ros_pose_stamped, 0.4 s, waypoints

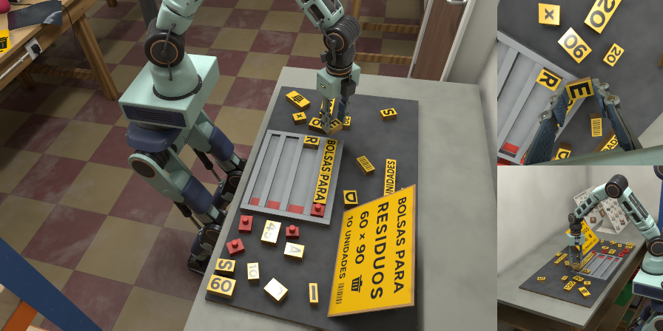R 503 4 105, 1 5 -100, 67 74 4, 43. Base. Camera 558 -835 869, -24 61 -75, 96 28 -8
pose: {position: {x: 0.5029, y: 0.0042, z: 0.1050}, orientation: {x: -0.360, y: -0.933, z: -0.025, w: 0.004}}
gripper: {position: 0.0426}
base: {forward: 0.0000, left: 0.0000, turn_left: 0.000}

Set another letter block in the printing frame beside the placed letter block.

pose: {position: {x: 0.4575, y: -0.0501, z: 0.0984}, orientation: {x: -0.651, y: -0.758, z: -0.028, w: 0.024}}
gripper: {position: 0.0338}
base: {forward: -0.0001, left: 0.0000, turn_left: 0.000}
